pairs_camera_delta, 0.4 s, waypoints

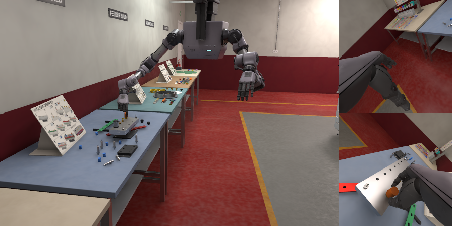R -313 5 2022, -2 97 25, 11 25 -96, 16, tips 14 25 124, 22 67 126, 5 44 74, -11 40 66, -27 38 60. L 394 -88 1524, -1 97 24, 41 -22 89, 96, tips 15 12 123, 26 -105 124, 5 -106 125, -16 -106 122, -40 -102 103. Base. Camera 615, 1 -97 -24

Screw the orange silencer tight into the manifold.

R: position x=+2 y=-1 z=-4 rotation rx=+0.6 ry=-47.6 rz=-12.5 grip=-1 thumb thumb_x=+1 thumb_y=+1 thumb_z=+0 index index_x=+0 index_y=-2 index_z=+0 middle middle_x=+0 middle_y=+0 middle_z=+0 ring ring_x=+0 ring_y=+0 ring_z=-1 little little_x=+0 little_y=+0 little_z=-1 | L: position x=+0 y=+0 z=+0 index index_x=+0 index_y=+0 index_z=+0 middle middle_x=+0 middle_y=+0 middle_z=+0 | base forward=+0 left=+0 turn_left=+0.0
